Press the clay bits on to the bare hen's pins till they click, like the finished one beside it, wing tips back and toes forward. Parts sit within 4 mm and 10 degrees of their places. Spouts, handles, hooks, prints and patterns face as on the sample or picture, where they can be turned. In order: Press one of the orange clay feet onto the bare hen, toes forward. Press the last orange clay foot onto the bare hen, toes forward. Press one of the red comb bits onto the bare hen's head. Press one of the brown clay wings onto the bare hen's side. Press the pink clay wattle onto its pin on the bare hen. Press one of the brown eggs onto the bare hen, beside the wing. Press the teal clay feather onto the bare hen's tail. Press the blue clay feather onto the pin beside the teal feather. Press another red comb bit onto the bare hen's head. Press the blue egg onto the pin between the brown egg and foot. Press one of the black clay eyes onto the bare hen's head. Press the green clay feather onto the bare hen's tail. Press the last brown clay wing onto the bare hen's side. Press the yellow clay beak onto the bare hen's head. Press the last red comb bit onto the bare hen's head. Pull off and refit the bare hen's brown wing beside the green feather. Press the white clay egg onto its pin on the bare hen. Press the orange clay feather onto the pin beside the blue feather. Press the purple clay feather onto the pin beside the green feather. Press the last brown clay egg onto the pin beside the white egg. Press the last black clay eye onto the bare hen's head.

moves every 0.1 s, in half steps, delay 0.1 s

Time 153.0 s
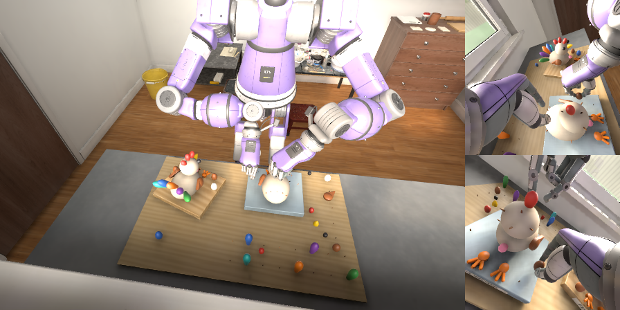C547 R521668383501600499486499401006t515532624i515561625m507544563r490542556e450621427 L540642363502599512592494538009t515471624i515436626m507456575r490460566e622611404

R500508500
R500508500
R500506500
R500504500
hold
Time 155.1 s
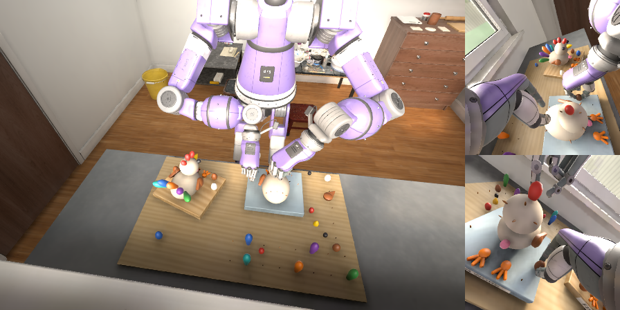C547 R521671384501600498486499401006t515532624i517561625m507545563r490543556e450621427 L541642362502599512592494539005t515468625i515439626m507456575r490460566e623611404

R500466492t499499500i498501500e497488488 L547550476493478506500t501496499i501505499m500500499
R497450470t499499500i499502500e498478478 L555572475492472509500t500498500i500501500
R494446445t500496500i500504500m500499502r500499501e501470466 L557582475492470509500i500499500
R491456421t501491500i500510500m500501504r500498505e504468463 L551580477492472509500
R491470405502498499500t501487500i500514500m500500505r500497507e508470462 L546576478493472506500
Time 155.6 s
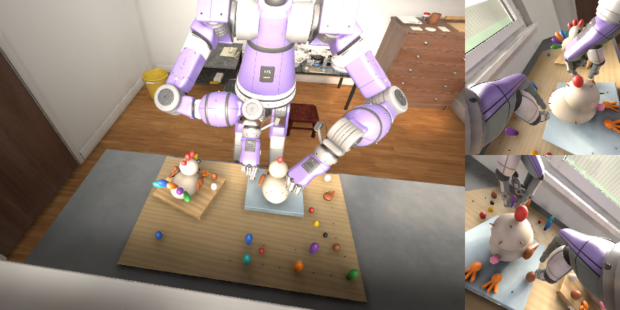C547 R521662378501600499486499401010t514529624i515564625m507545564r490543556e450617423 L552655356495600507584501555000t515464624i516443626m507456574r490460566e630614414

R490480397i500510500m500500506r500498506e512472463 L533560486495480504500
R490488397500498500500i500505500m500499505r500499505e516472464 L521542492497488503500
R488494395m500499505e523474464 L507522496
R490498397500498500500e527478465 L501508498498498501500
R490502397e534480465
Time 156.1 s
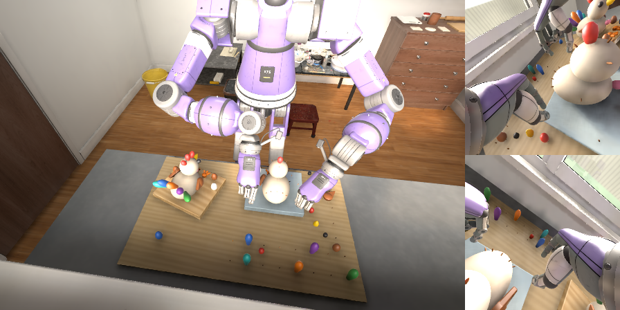C547 R518657352501600500487500401029t515516624i515577625m507544572r490540565e454610414 L559668353490599502574506566000t515464624i516442626m507456574r490460566e633617422

R489502393498498501500e540478465 L501500502
R487502393498498501500e546476464
R488506397e552476464
R490510401498498501500
R492510410498498501500
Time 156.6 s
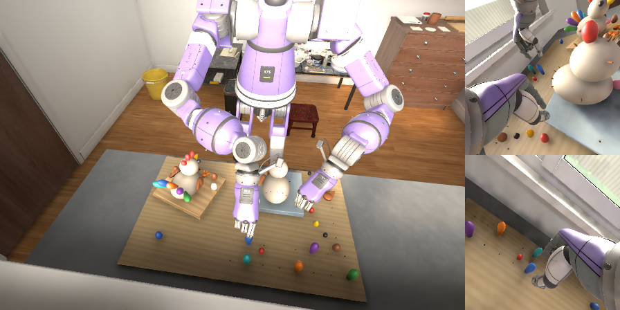C547 R515657325501600501489501401029t515516624i515577625m507544574r490540566e465604404 L559668353490600501574507567000t515464624i516442626m507456574r490460566e633617422

R493512433
R496516457
R498512480
hold
hold
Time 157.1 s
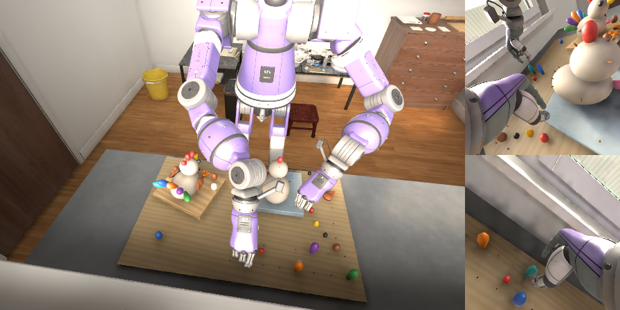C547 R514660310501600500490500401029t515516624i515577625m507544574r490540566e478600399 L559668353490599501574507567000t515464624i516442626m507456574r490460566e633617422

hold
hold
hold
R501502502
hold
hold
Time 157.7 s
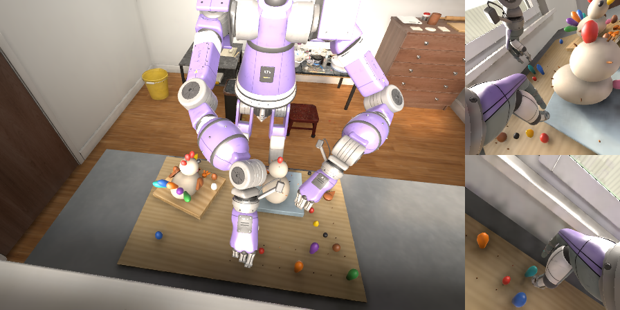C547 R514660310500600500490500401029t515516624i515577625m507544574r490540566e478600399 L559668353490599501574507567000t515464624i516442626m507456574r490460566e633617422

hold
R500520500t500506500i500495500
R498538499
R500548500i500495500
R499542498t500504500i500496500
R500530500t500504500i500496500
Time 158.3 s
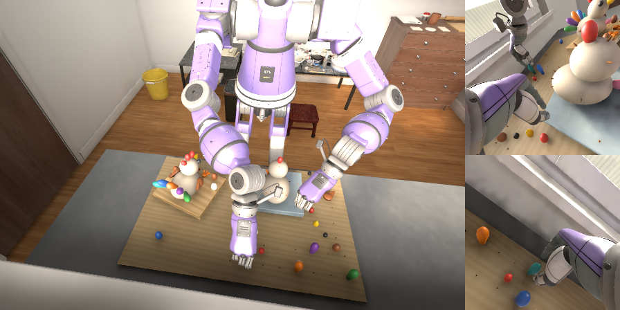C547 R514666310501600500490500401021t515521624i515572625m507544574r490540566e480602399 L559668353490599501574507567000t515464624i516442626m507456574r490460566e633617422

R500516500t500504500i500495500
Rt500504500i500495500
Rt500504500i500495500
R500500500t500504500i500495500
Rt500504500i500495500
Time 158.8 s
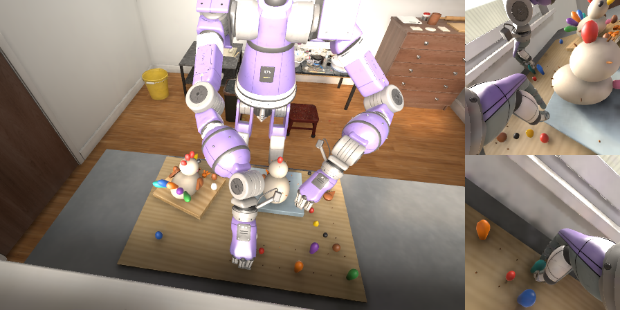C547 R514670310500600500490500401012t515527624i516565625m507544574r490540566e483603400 L559668353490599501574507567000t515464624i516442626m507456574r490460566e633617422

Rt500504500i500495500
Rt500504499i500495499
R500492500t501511497i502488496m500500498r500501498
R498484501t501518494i503482493m500500497r500500497
R498472501502500499500t502520493i504482492m500500497r500500497
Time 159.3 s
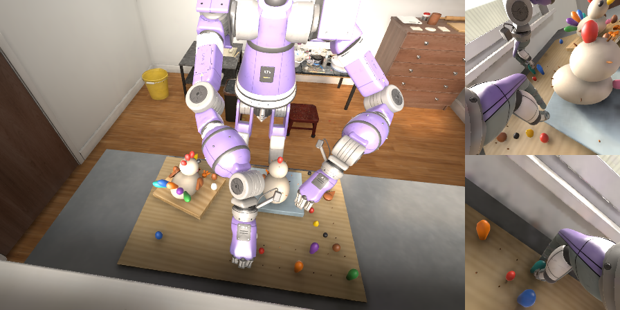C547 R514670310500600500490500401008t515529625i515561626m507544573r490540565e482603400 L559668353490599501574507567000t515464624i516442626m507456574r490460566e633617422

R499464502505500496500t502521493i504481493m500500497r500500497
R500454506511504488500m500500497r500500497
R499448511517510480500m500500497r500500497
R498442515522512477500i500480492m500500497r500501497e474472491
R500444521524510476500e475472493
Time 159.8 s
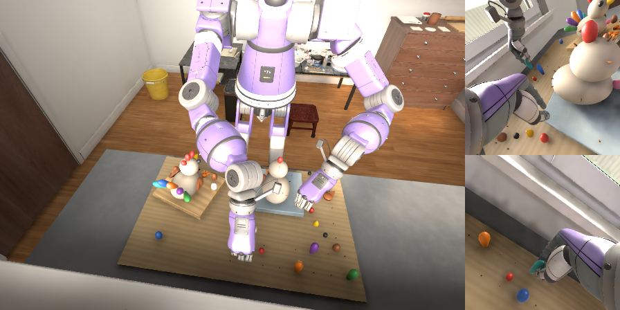C547 R514660311508599507487508401006t514531624i519561626m507544568r490540560e477600399 L559668353490599501574507567000t515464624i516442626m507456574r490460566e633617422

R498446528524512476500t505520493m500500497r500501498
R499450534524512474500
R498460542524512474500m500500497r500501498
R500470548524512474500
R499482554524512476500
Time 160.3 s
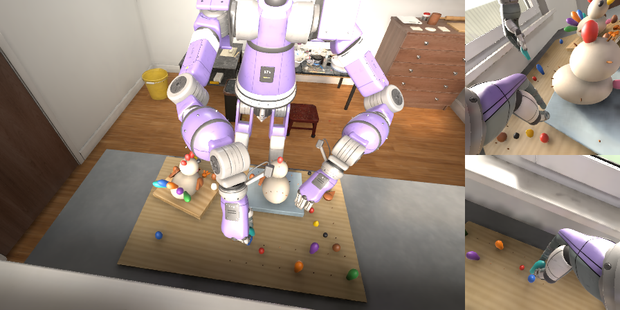C547 R514647320531592524481531407006t516531624i515561625m507544564r490542557e470596399 L559668353490599501574507567000t515464624i516442626m507456574r490460566e633617422

R500492558526512474500
R501500560526510474500
R501508560524510474500
R501514560524512476500
R500522558524512476500
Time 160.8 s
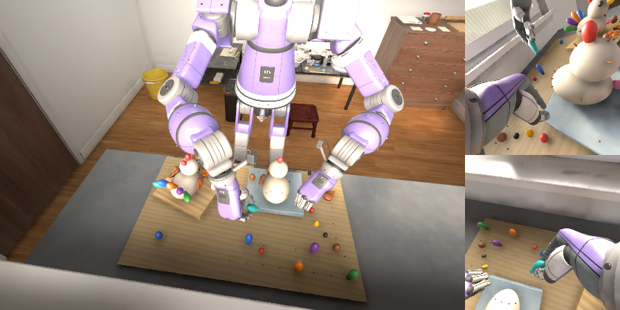C547 R515644335553576538481553417006t516531624i515561625m507544563r490542556e461602405 L559668353490599501574507567000t515464624i516442626m507456574r490460566e633617422

R501532552524512474500t502520494m500501500r500501500e477532534
R501540548524512474500
R506546540524512476500
R511550536522510477500
R516538527516508483500
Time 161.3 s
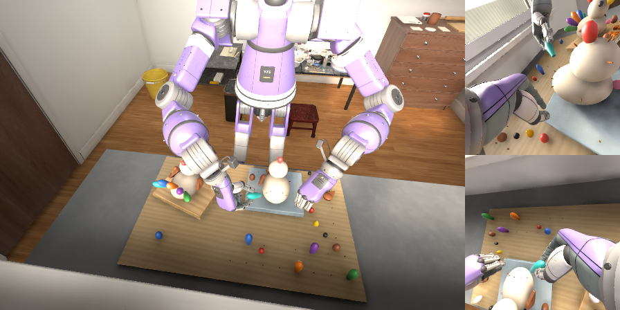C547 R517652348571554545487573433007t516531624i515561625m507545563r490543556e456611414 L559668353490599501574507567000t515464624i516442626m507456574r490460566e633617422

R516526520510504491500
R512512511
hold
R502500499500500500500
hold
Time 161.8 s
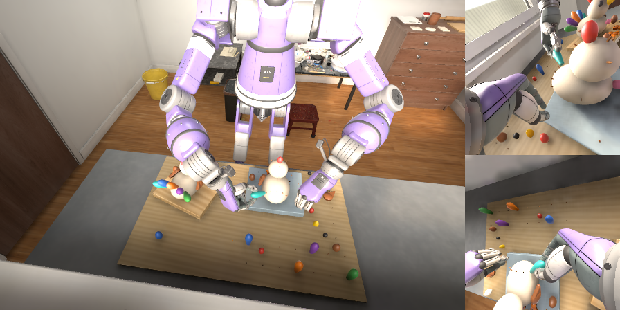C547 R520657353577544546491579439007t516531624i515561625m507545563r490543556e457615416 L559668353490599501574507567000t515464624i516442626m507456574r490460566e633617422

hold
R500502500t501520493 L500504500
R500504500499502498500 L499508498
R502504501 L499510498
R504502501 L500510500
R505502503 L500510500
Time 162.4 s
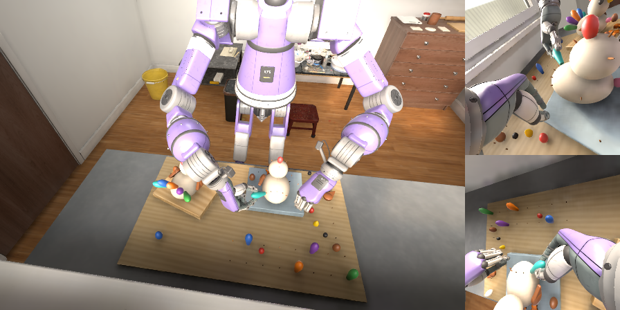C547 R520658353578543545491579439007t515531624i515561625m507545563r490543556e457616417 L559670353490599501574507566000t515464624i516442626m507456574r490460566e632618422

R505502503 L500510500
R505502503 L500508500
R505502503 L500508500
hold
hold
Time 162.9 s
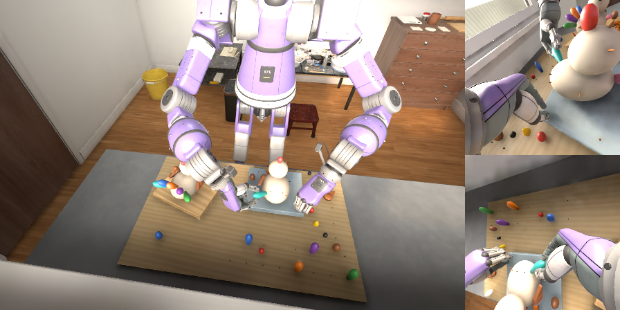C547 R522659353578543545491579439007t515531624i515561625m507545563r490543556e457617417 L559672353490599501574507567000t515464624i516442626m507456574r490460566e632618422

R500500500
hold
Rt502524491i504476490
R502500501t504536483i507466482 L500506500
R505502503t505538481i505463479 L500510500
R507504504t510537481i502462478 L500512500
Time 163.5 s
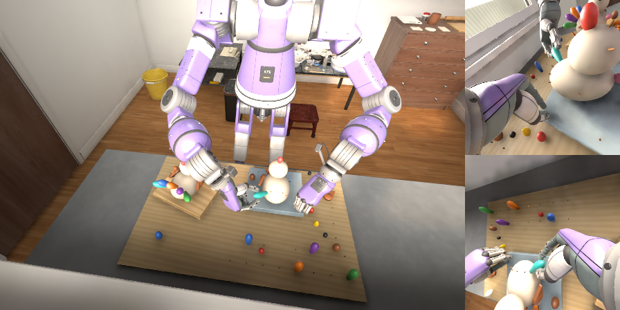C547 R522659354578543545491579439004t511533624i522560626m507545563r490543556e457617417 L559672353490599501574507567000t515464624i516442626m507456574r490460566e632619422

R510506505t513537481 L501514502
R513508509t514538481i507463479 L501518502
R515510510 L501520502
R518512511 L501520502502500499500t499500500
R520514513
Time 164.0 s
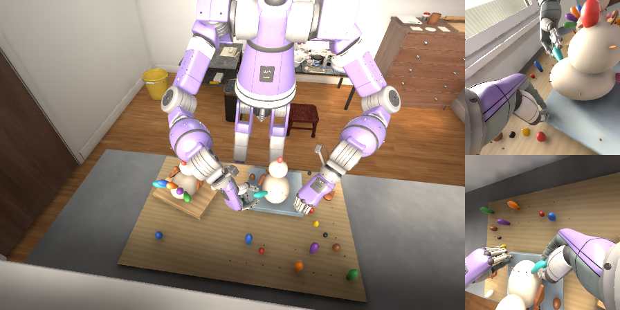C547 R523659354578544544491578439005t509533623i516560625m507545563r490543556e458617418 L559673352490599501574507567000t516464624i516442626m507456574r490460566e631619422

Rt510538482i507462479
hold
Lt499499500
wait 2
R508506506t505520493i503479492 L502508501t499506500i499494500
R496500499t501500500i500499500 L502496501t499508500
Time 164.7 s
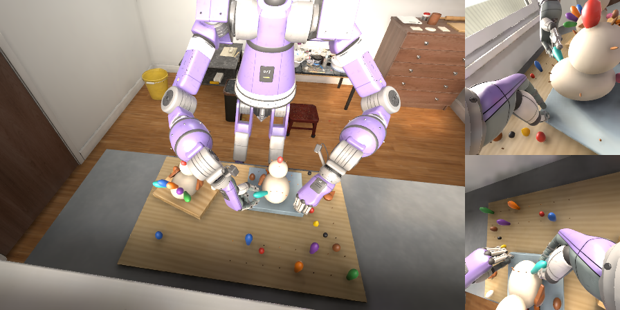C547 R523659354579544544491578439005t509532623i517560625m507545563r490543556e458617418 L559673352490600502574506567000t515464624i516442626m507456574r490460566e631619422

R484492488t500499500i499501500 L502484499t499510501i499495500
R475486478499500502500t500499500i499502500 L502468499t499509501
R473482472491500513500t500500499i499502499 L500452500t501501500
R481488472486498523500t501497500i500504500m500500502r500499501 L502446499t501498500
R490490472481496528500t503492500i499509500m500499506r500499505 L502458499
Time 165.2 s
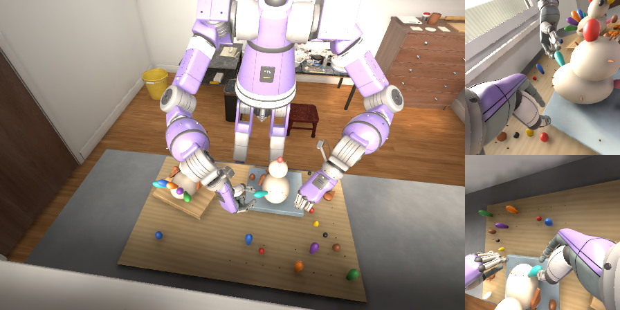C547 R519657350576547544488577438008t509530623i517562625m507545563r490543556e457615415 L559667353490600502574506567012t514474624i515436626m507456574r490460566e633617421

R494494473480496531500t504487501i499514500r500499505 L501478502
R496494472479498533500t504490501m499500506r500499505 L500492500t500499500
R498498471479498533500m499500505r500499505 L500498500
R500500471480498533500m500500504r500499504
R502500470480496533500m500500503r500499503
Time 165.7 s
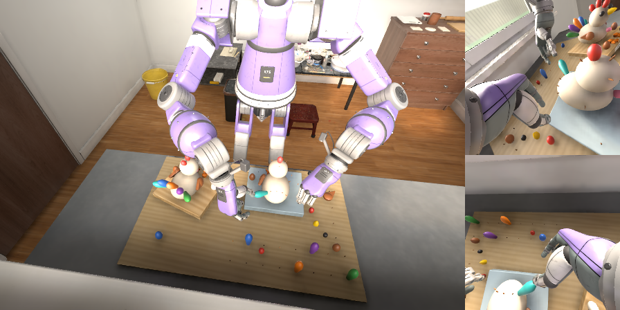C547 R516656343559573535471560425028t514517624i515577625m506544571r490541563e458610411 L560661353490600502574506567009t515471624i515436626m507456574r490460566e634615420

R504500472479496533500t501500500
R504500472478498531500e517482480
R504502472480498531500
R504502472480496531500
R507506473480496533500
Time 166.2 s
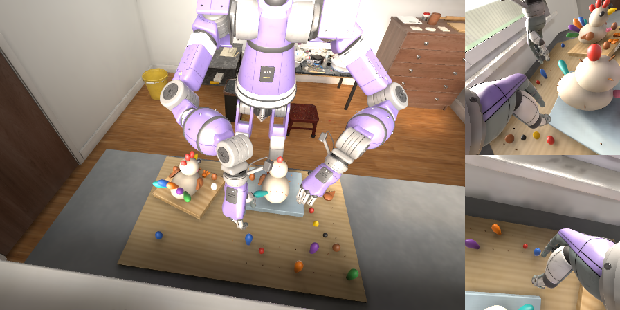C547 R516656334535591521460535415029t515517624i515577625m506544574r490540566e463605406 L560661353490600502574506567009t515471624i515436626m507456574r490460566e634615420

R505508474479498533500
R505508474478498531500
R505510474479498529500
R505514480486498523500
R502516487490498515500
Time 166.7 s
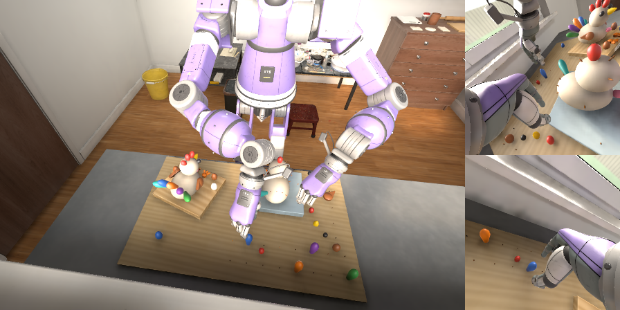C547 R516658327507600504456507410029t515517624i515577625m506544574r490540566e471604402 L560661353490600502574506567009t515471624i515436626m507456574r490460566e634615420

hold
hold
hold
hold
R500522500t500503500i500498500
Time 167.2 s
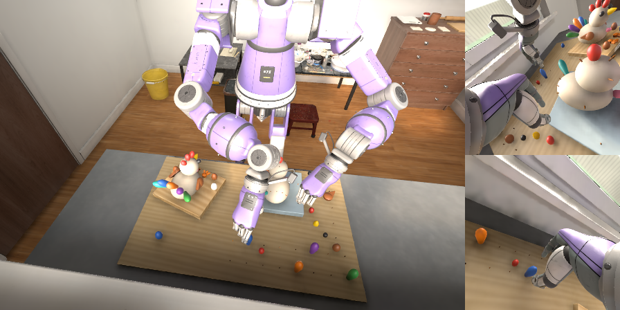C547 R516660325500600500457500410029t515517624i515577625m506544574r490540566e473604402 L560661353490599502574506567009t515471624i515436626m507456574r490460566e634615420

R500540500t500505500i500496500
R501550502t500505500i500496500
R500540500t500505500i500496500
R498530501t500504500i500496500
R500516500t500504500i500496500
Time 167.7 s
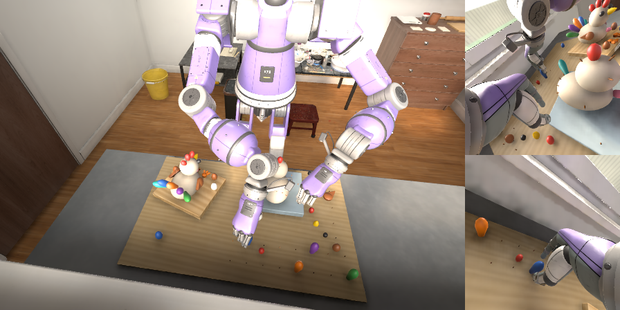C547 R516669325500600500457500410020t515523625i516572625m506544574r490540566e476607403 L560661353490599502574506567009t515471624i515436626m507456574r490460566e634615420

R500506500t500504500i500496500
Rt500505500i499496500
Rt500505500i499496500
Rt500505500i500496500
Rt500504500i500495500
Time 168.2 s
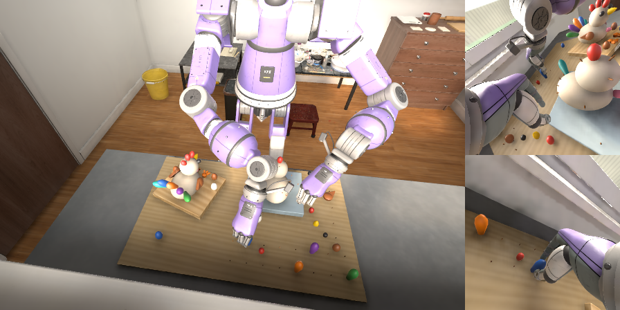C547 R516670325500600500457500410011t515529625i515567625m506544574r490540566e477608404 L560661353490599502574506567009t515471624i515436626m507456574r490460566e634615420

Ri500495500
Rt500505499i500496499
Rt501513496i502489497m500500497r500500498
R500494500t502520493i503483494r500500497
R501484502t502520493i503482493m500500497r500500497
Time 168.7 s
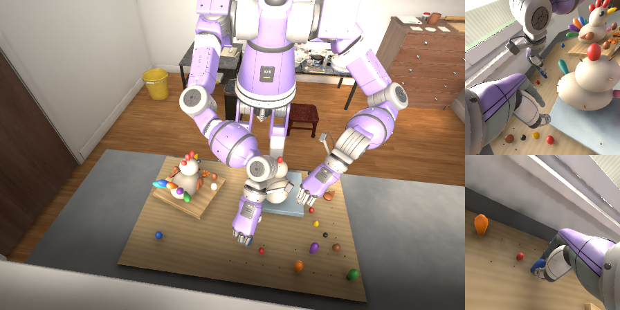C547 R516670325500600500457500410007t515532624i515564626m506544573r490540565e477608404 L560661353490599502574506567009t515471624i515436626m507456574r490460566e634615420

R501474504t501520493i503480493m500500497r500500497e488486493
R502470508503500497500t501514496i502486496m500500497r500500497
R505466515511498488500t500509498i501491498m500500497r500500497
R507466523519494480500m500500497r500501497
R508466529522492475500t501510497i502490497m500500497r500501497
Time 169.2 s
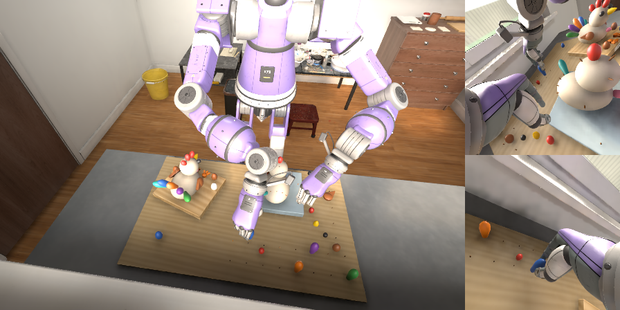C547 R517663328506600505458507410007t515532625i515564626m506544568r490541560e473606403 L560661353490599502574506567009t515471624i515436626m507456574r490460566e634615420

R512470532522492475500t501513496i502487496m500500497
R512470534524494474500t501510497i501491497m500500497r500501498
R513472536524494474500
R511474536524494474500i502490497m500501498r500501499
R513478536524492474500r500501499
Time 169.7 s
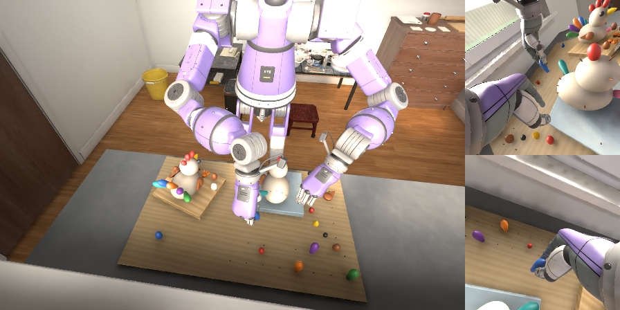C547 R520655337527593525468533411007t515533624i515564625m506544564r490542556e466604404 L560661353490599502574506567009t515471624i515436626m507456574r490460566e634615421

R513478536524492474500
R515480537524494474500
R515484537522494475500
R517490537520494477500
R516498533516496483500
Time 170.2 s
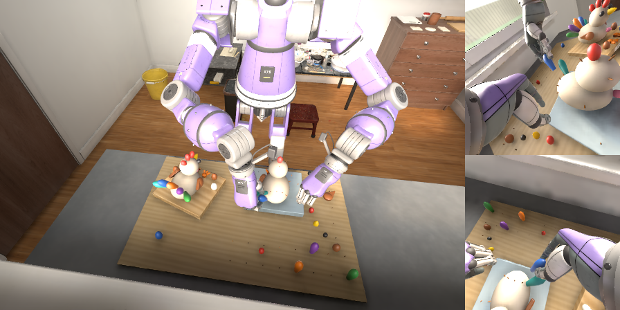C547 R525650347544578544483555418007t515533624i516564625m506545563r490543555e462606406 L560661353490599502574506567009t515471624i515436626m507456574r490460566e634615421

R516506525509498489500
R508506512505498494500
hold
R500500500
hold
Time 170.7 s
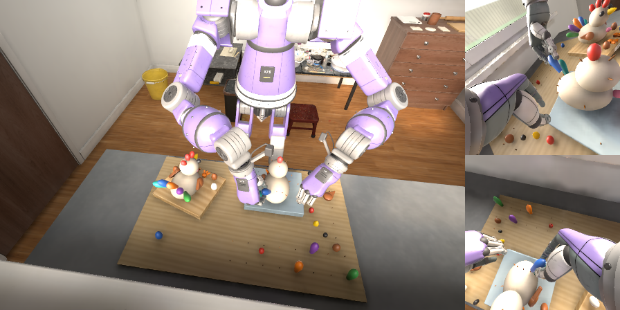C547 R527650352548572550489561422007t515533624i516564625m506545563r490543555e462608408 L560661353490599502574506567009t515471624i515436626m507456574r490460566e634615420

hold
R501502504498502501500
R502504506496504499500
R502506508e487502506
R501504504
R502504501
R503504503
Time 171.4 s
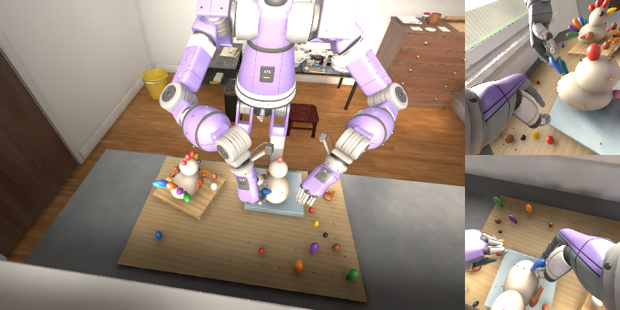C547 R528651353549573547487560421007t515533624i516564625m506545563r490543555e460609409 L560661353490599502574506567009t515471624i515436626m507456574r490460566e634615420

R504506505
R503504503
R502502501t502509498i501490498
hold
hold
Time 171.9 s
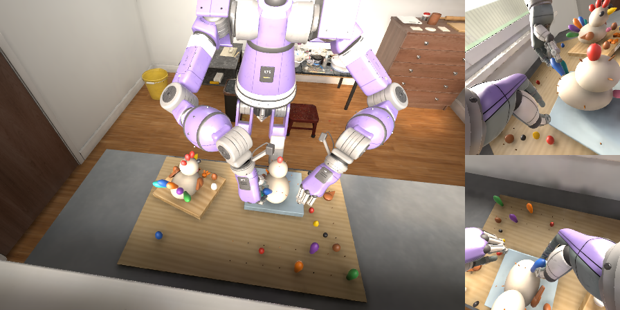C547 R529652353549573547487560421007t515532624i515564625m506545563r490543555e460609409 L560661353490599502574506567009t515471624i515436626m507456574r490460566e634615420

hold
R500502500t501511496i501488496
R501504502t502517494i503483494m500500501r500500501
R504506505t502519493i503481493
R506510507
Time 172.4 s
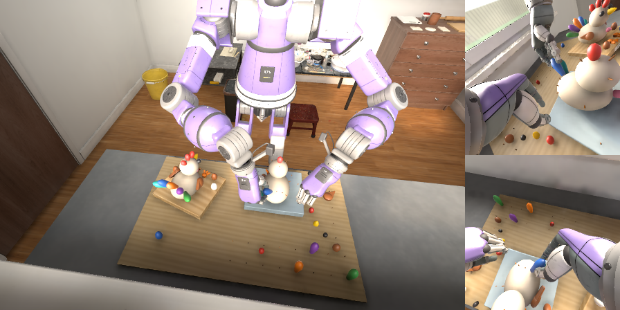C547 R529653354549573547487560421006t516533624i515563625m506545563r490543556e460609410 L560661353490599502574506567009t515471624i515436626m507456574r490460566e634615420

R509514508t502523492i504478492
R512516511t503526490i505474490r500500499
R512518513t503530487i506471487
R512518513t503534485i506468485
R514518513t504537482i507465482m500500499
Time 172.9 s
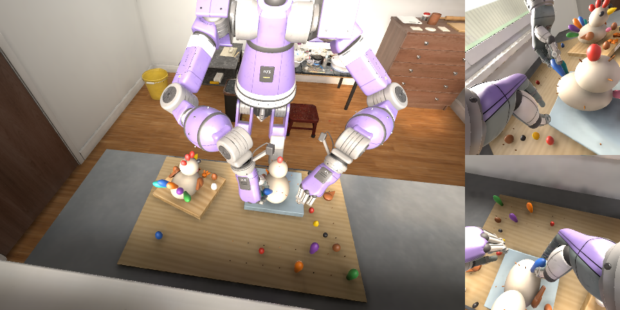C547 R529653354550573547487559421006t516533624i515563625m506545563r490543556e460610410 L559661353490600502574506567009t515471624i515436626m507456574r490460566e634615420

R514518513t504538480i507463480
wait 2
R508508506t502520493i503480493
R499496498t500500501i499500500
R493484490t500499500i500501500
R483474478t500499500i500501500
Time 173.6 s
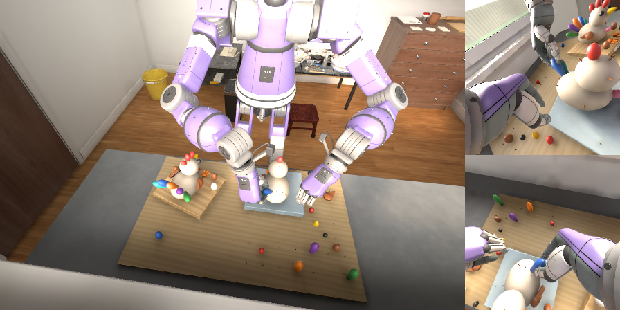C547 R529653354549573548487560421008t516531625i515564625m506545562r490543555e461610410 L560661353490599502574506567009t515471624i515436626m507456574r490460566e634615421

R474466460494496502500t500499499i500501500
R472470448489492505500t500497500i500503500m500500501r500500501
R481486443483486511500t500490500i500509500m500500502r500498505
R490502447475480516500t500489500i500509500m500498507r500497506
R499516452472478517500i500506500m500499508r500498507
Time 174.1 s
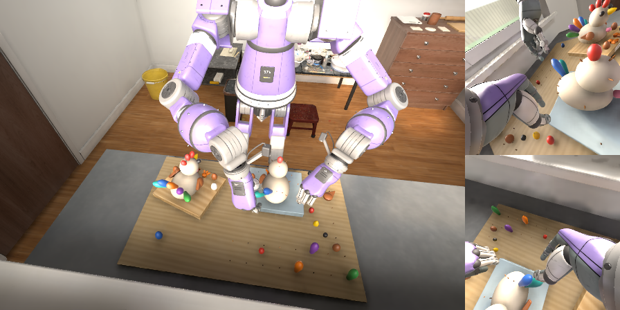C547 R523647342542579544490552415018t516525624i515571625m506545564r490542559e462604405 L560661353490600502574506567009t515471624i515436626m507456574r490460566e634615420

R502524456472478517500m500499507r500499505
R507530458473478516500m500500505r500500504
R509534460472478517500
R510536464471480515500
R511538466471480515500
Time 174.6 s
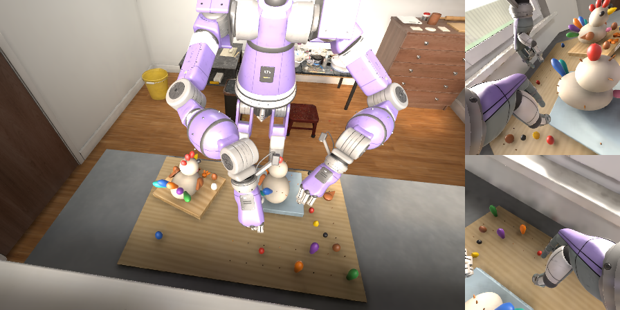C547 R523654330522593529503529404024t515519624i515574625m506543573r490540566e468602402 L560661353490599502574506567009t515471624i515436626m507456574r490460566e634615420

R509538466472478517500m500500501
R509540466472478517500
R509540468473478516500
R508540471475480514500
R506536477478484511500
